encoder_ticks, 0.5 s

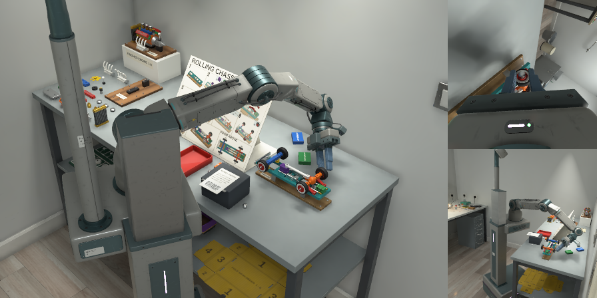R joints 85 75 20 55 120 -93 21, 48 -604 79, -75 23 -62, -65 -35 67, 27. Torso joints 579. Base. Camera -1190 162 1134, 78 -26 -57, -32 -95 0
3020,2896,2277,2675,3409,986,2289,27,579,0,0,2048

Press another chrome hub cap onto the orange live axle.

3010,2895,2280,2662,3414,972,2284,27,579,0,0,2048
